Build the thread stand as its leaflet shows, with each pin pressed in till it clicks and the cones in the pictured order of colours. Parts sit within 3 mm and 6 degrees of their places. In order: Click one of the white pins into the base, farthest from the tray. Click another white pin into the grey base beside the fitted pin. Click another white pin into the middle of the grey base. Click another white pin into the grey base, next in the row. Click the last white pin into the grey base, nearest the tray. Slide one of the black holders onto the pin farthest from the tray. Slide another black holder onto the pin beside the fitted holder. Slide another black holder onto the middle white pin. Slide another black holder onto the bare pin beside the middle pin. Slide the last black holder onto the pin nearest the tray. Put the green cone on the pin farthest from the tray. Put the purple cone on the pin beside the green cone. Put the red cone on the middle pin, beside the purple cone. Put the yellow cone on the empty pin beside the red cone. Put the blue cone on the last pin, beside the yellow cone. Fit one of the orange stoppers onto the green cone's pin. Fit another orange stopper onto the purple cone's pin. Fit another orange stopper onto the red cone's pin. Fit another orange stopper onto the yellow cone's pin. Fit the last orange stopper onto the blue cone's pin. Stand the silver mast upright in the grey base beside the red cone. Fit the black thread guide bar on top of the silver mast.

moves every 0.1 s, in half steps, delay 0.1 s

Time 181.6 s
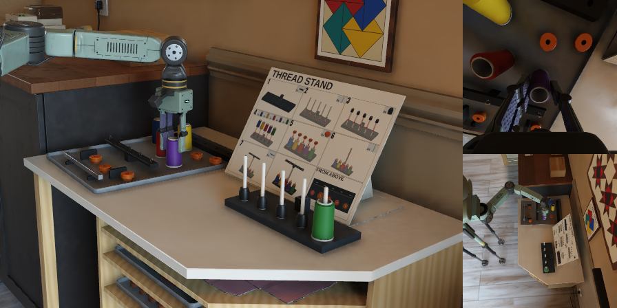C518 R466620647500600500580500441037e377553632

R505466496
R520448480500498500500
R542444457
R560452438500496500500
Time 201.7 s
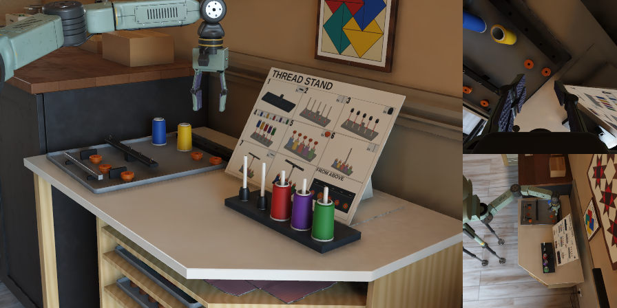C518 R485595661500600500598500479053e402542627

R444518591
R445520588
R452530578
R463544558
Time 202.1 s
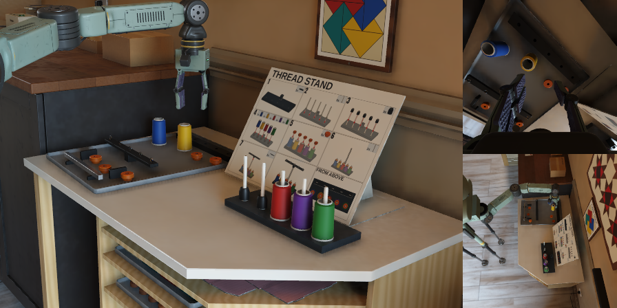C518 R473600680500600500598500479053e400545628

R480546533
R493538514
R499526503
R499512498
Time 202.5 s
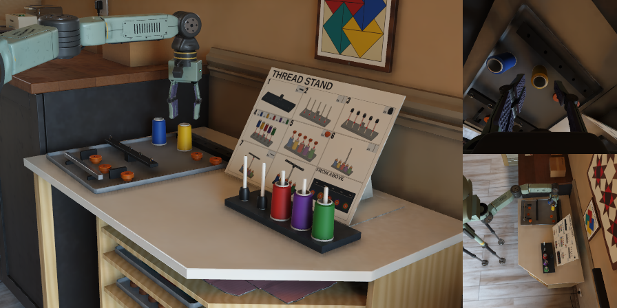C518 R470609685500600500598500479053e400549629

hold
hold
hold
hold
R500516500
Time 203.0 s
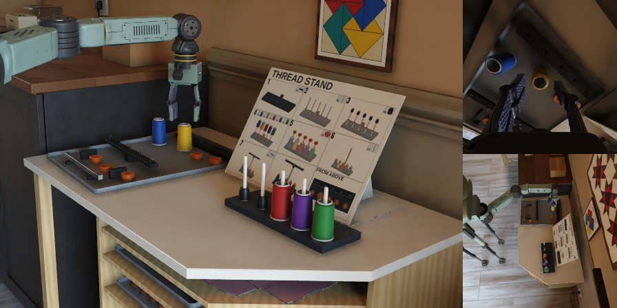C518 R470609684500600500598500479053e399549629

R500530500
R500540500
R500538500
R500532500
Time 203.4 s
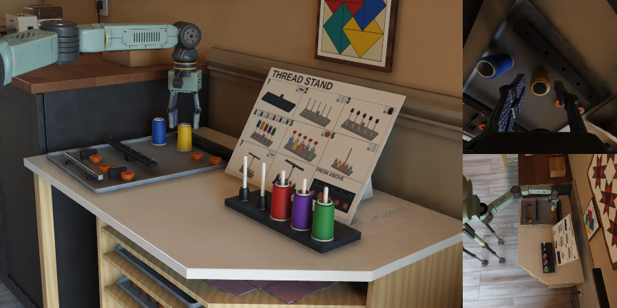C518 R470616684500600500598500479053e399553629

R500524500
R499514498
hold
hold
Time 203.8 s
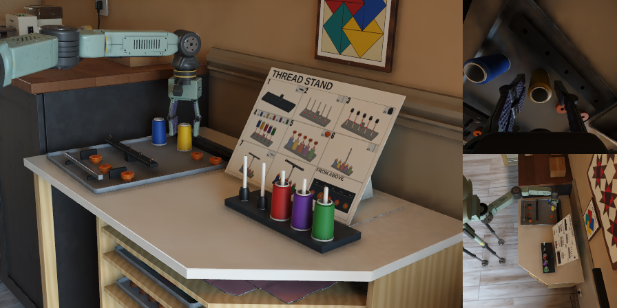C518 R470620684500600500598500479054e399555629

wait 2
R500500500500502500460
R500500500500502500460
R500500500500500500460
R500500500500500500460
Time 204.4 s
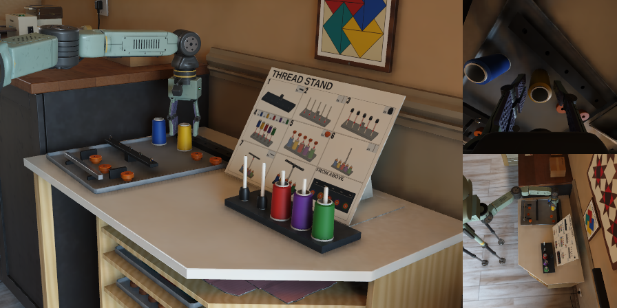C518 R470620684500600500598500478044e399555629

R500500500500500500460
hold
hold
hold
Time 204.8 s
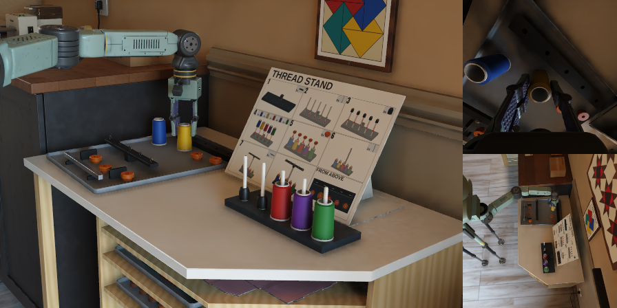C518 R470620684500600500598500478038e399555629

R501488497
R504466494
R511448475
R522446446
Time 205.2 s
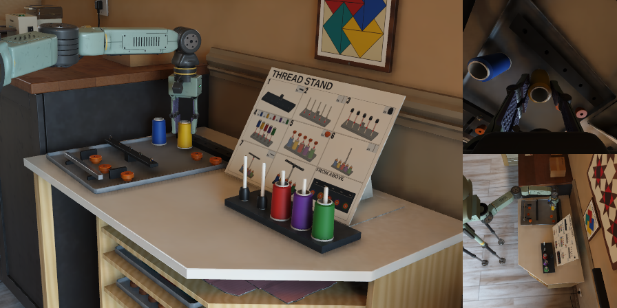C518 R471615683500600500598500478038e398551629

R534450424
R539460410
R540468403
R538474404497498499500
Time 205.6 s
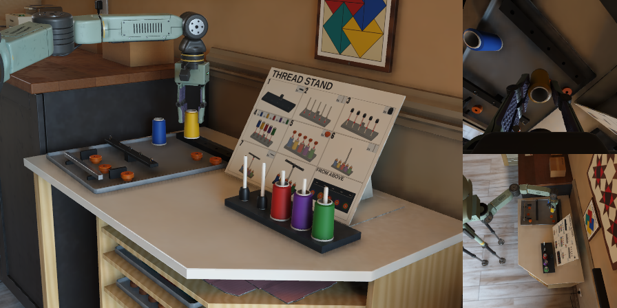C518 R478605666500600501598501478038e396545629

R541472405
R542472402
R542472402
R541472405e531490491
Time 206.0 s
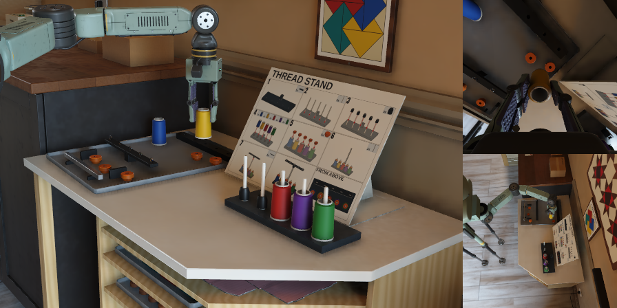C518 R487599645500600501598500479038e399541628

R541472405
R540472403
R539472406
R541472405
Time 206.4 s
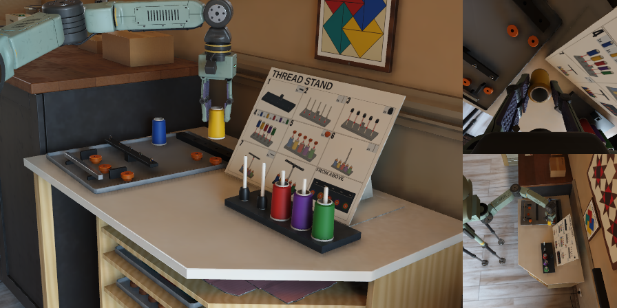C518 R496592624500600500598500479038e407538625

R541472405
R541472405
R541472405
R542472402500498500500
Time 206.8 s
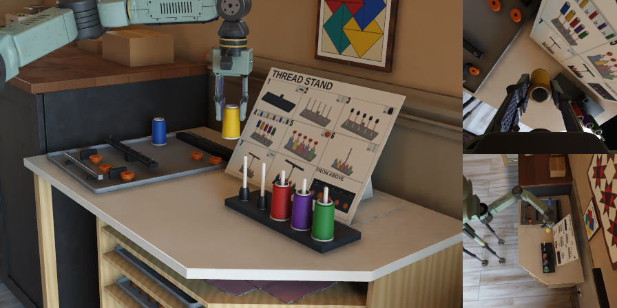C518 R505586603500600500598500479038e419535619

R541472405
R541472405
R538476409
R536484414
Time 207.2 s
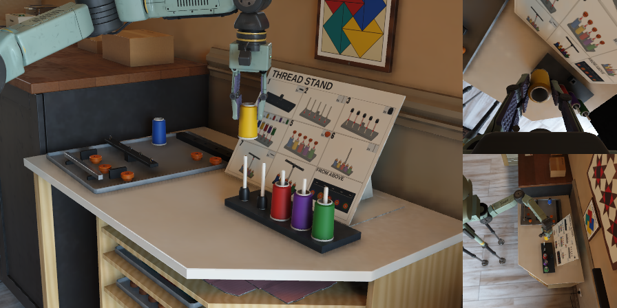C518 R515580582500600500598500480038e432531610

R531502427
R523526448
R512538473
R504538489
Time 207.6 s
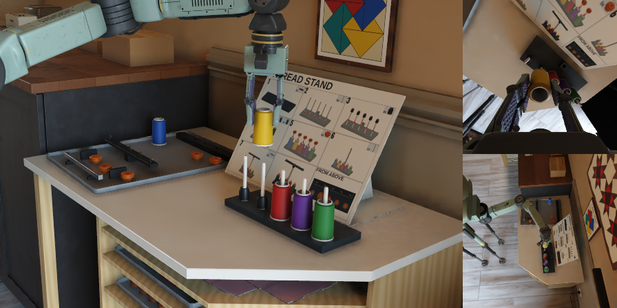C518 R521583568500600501598500480038e439533604

R499524498
R500510500
hold
R500500500
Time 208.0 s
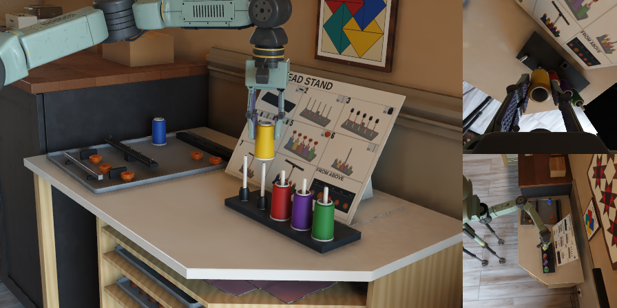C518 R521587567500600500598500480038e439534604

hold
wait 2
R500518500
R499540498
R500556500
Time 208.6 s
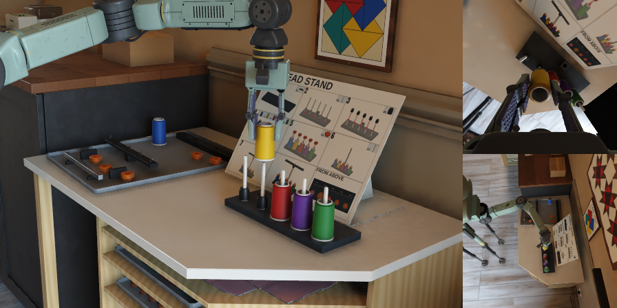C518 R521590567500600500598500480038e439536605

R500564500
R500562500
R500556500
R500546500
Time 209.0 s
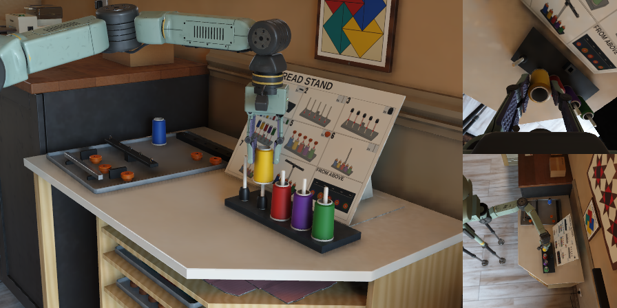C518 R521603567500600500598500480038e439543606

R500540500
R500536500
R500534500
R500528500
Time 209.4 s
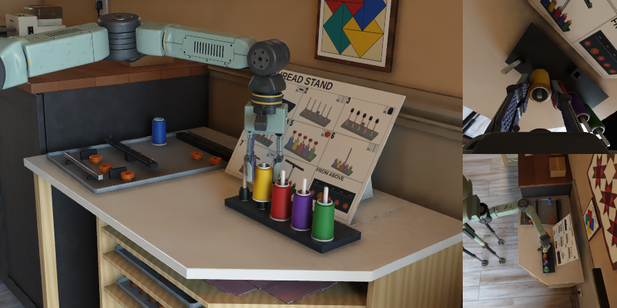C518 R521612567500600500598500480038e440547607

R498522501
R499512498
hold
R500502500
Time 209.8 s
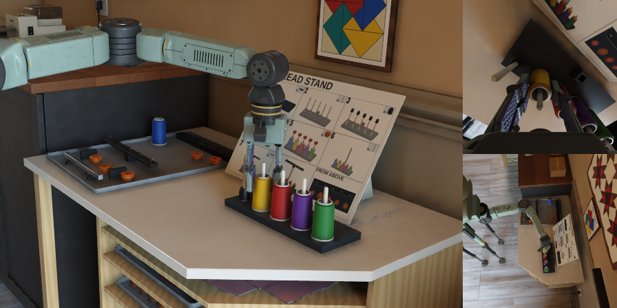C518 R521616567500600500598500480038e440548607

hold
hold
R500502500500500500516
hold
hold
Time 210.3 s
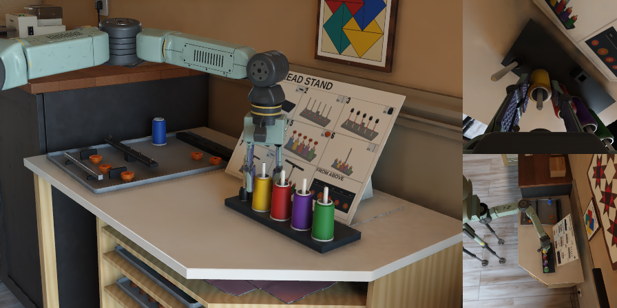C518 R521616567500600500598500480043e440548607

hold
hold
hold
R500488500
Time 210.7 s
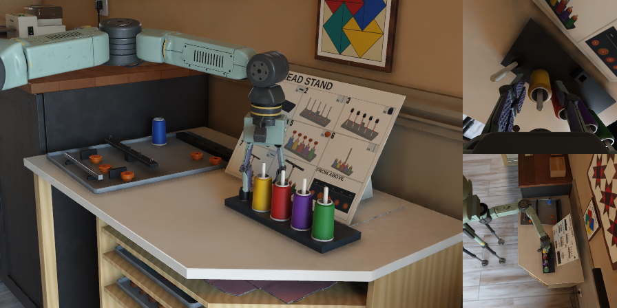C518 R521616567500600500598500480054e440548607

R500464500
R497438503
R493414510
R487406519500498500500
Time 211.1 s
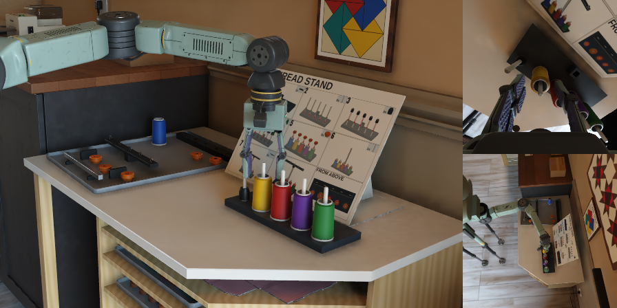C518 R520604568500600500598500480054e438542607

R479406531
R468420545
R457436561498498501500
R449458571498496501500
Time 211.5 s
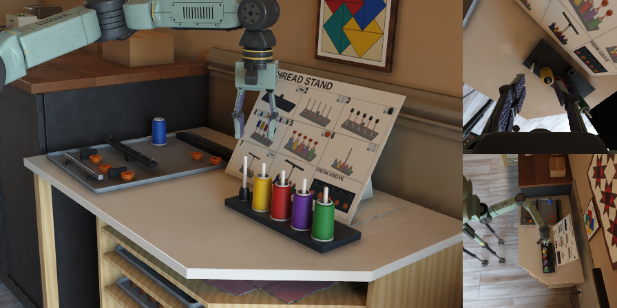C518 R513586578501600500598499481054e429533612

R443480578501496502500
R439496584501496502500
R438508587
R438514587500496500500
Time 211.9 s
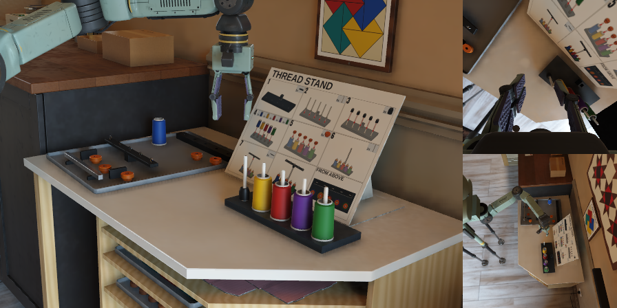C518 R500584596501600500599499484054e413532621

R440514586
R438514587501496502500
R438514587
R441514588501496502500
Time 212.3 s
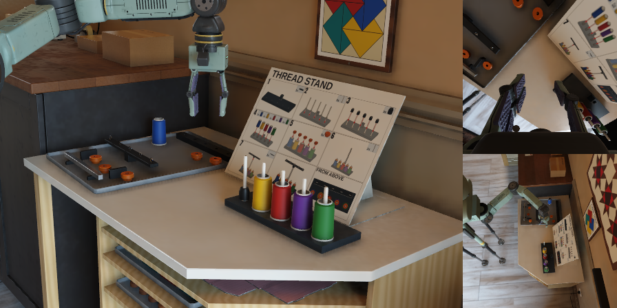C518 R486587615501600500599500487054e396535627

R443514589
R446514590500496500500
R449514591
R450514595501496502500
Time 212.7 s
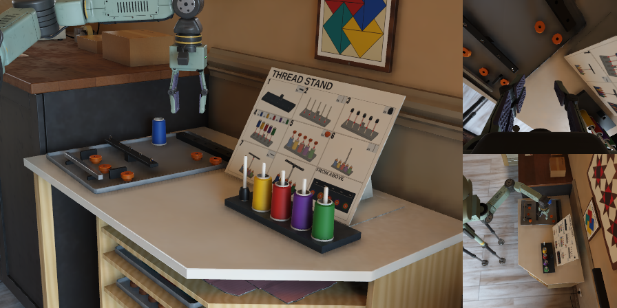C518 R473590635501600500599499489054e383538630

R456514592501496502500
R457514596500496500500
R458514598
R464514597502498499500
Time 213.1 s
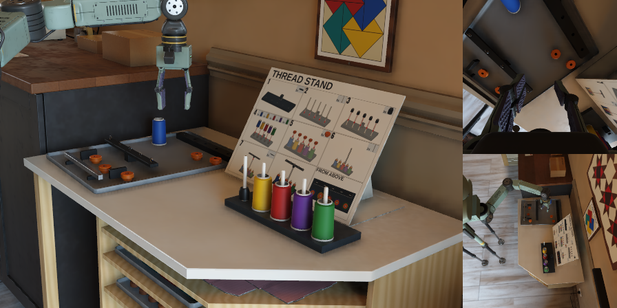C518 R464593656500600499600500492054e377541630

R466514601503496501500
R468514600501496502500
R471514601500496500500
R472516600
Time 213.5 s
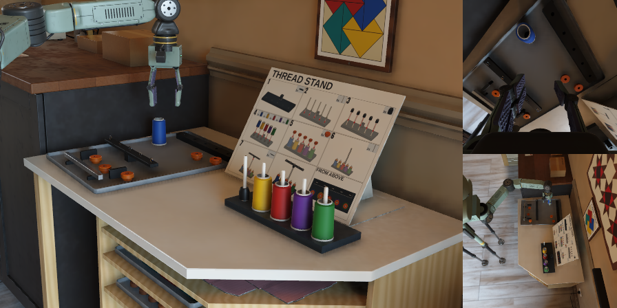C518 R456596678500600499600500494054e380543631

R473520597
R478530584504498500500
R487542559
R492544536
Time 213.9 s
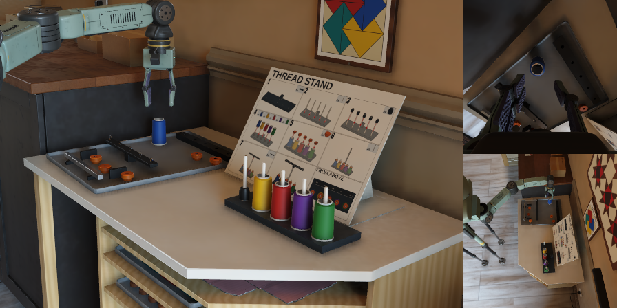C518 R451603696500600499600500496054e389547631

R498538516
R502526504
hold
R502502499
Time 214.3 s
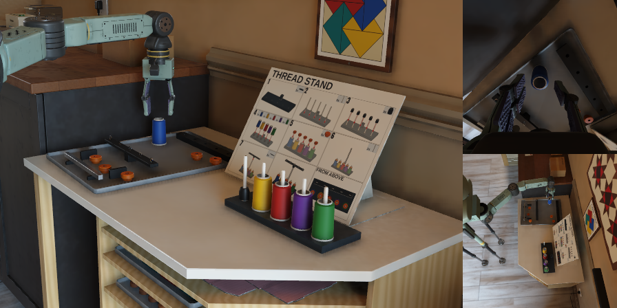C518 R450609698500600500600500496054e390550631

R502500499
hold
hold
R500514500
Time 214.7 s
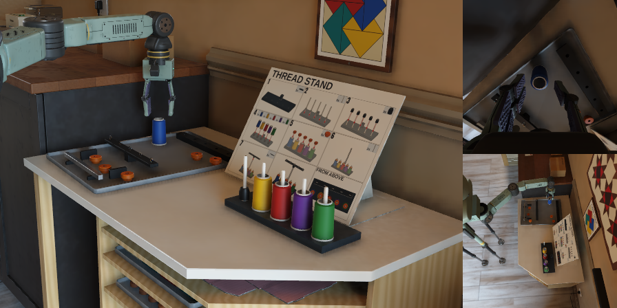C518 R451609698500600500600500496054e390550631

R499530498
R499540498
R500538500
R500532500
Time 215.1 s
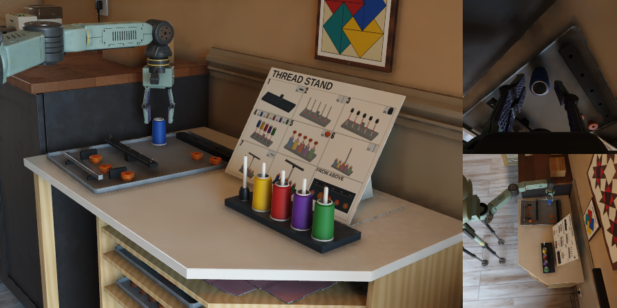C518 R450616698500600500600500496054e389554631

R500524500
R500512500
hold
hold
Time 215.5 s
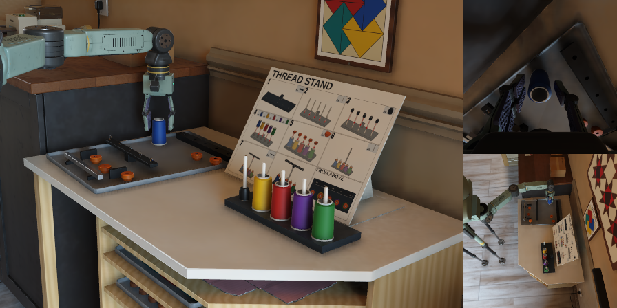C518 R450620698500600500600500496054e389556631

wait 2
R500500500498500501460
R500500500498500501460
R500500500500500500460
R500500500500500500460
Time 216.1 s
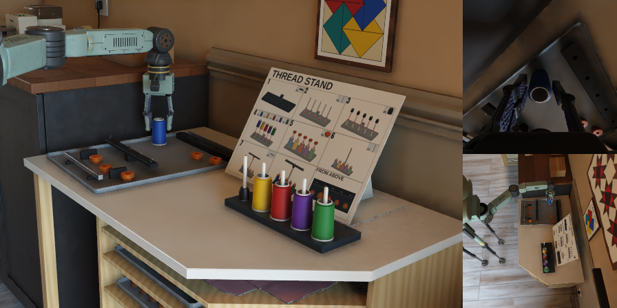C518 R450620698500600500600500496038e390556631

R500500500500500500462
hold
hold
hold
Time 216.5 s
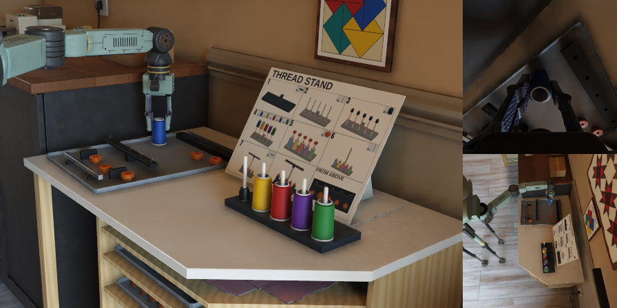C518 R450620698500600500600500496037e390556631

R503488497
R505464491
R513446475
R528442444500502500500
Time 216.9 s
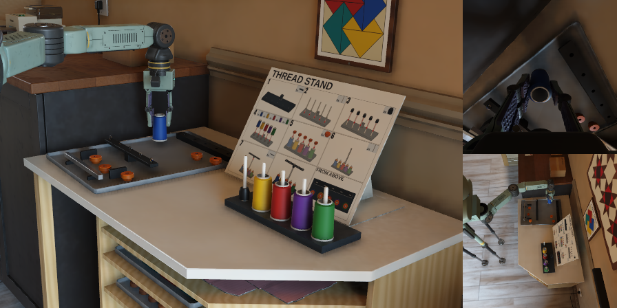C518 R452613695500600500600500496037e388552631

R539454421
R547462409500502500500
R547468404498504501500
R548472402497504499500
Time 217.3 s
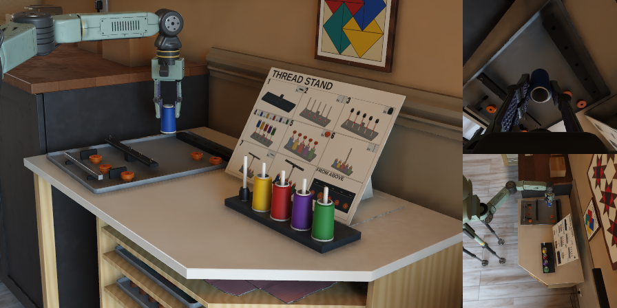C518 R462604676500600501600500493037e383546631

R549472404497504499500
R550472405498504501500
R549472404498504501500e525492498
R549472404497506499500e527492497
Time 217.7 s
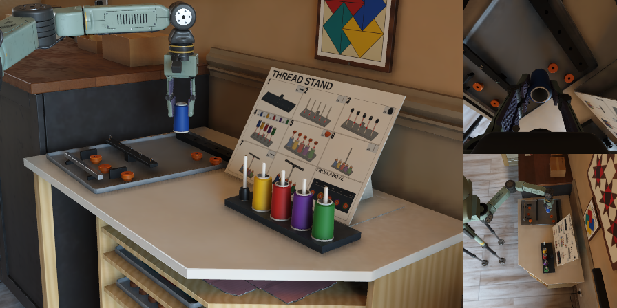C518 R472598655500600501600500490037e386543630

R549472404
R548472406500504500500
R551472403500504500500
R549472404498504501500
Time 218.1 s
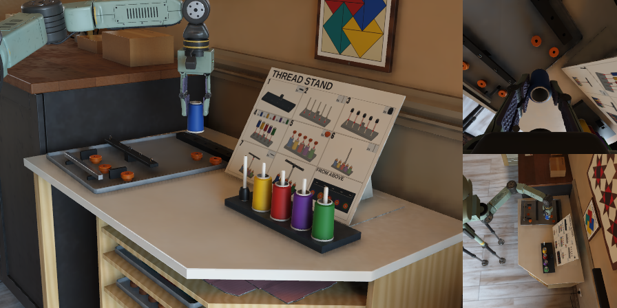C518 R483592634500600501599500487037e393539629

R547472404498504501500
R549472404500506500500
R549472404
R548472406499504498500
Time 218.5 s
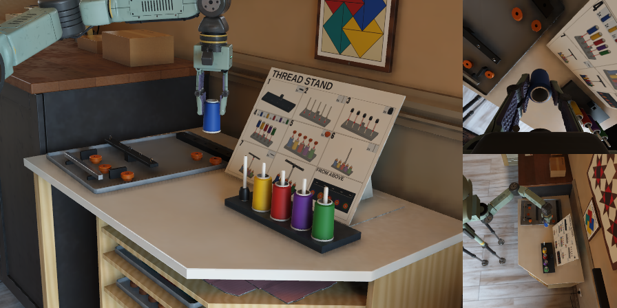C518 R494586613499600501599501484037e405535625

R549472404497504499500
R549472404498504501500
R548476406500504500500
R544482412
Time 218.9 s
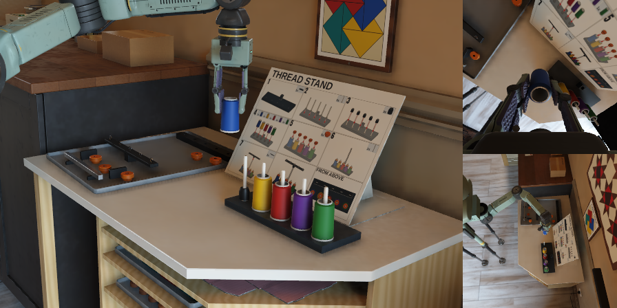C518 R505580592499600500598501481037e420531618

R538500424499502498500
R527524447
R515538469
R506538489
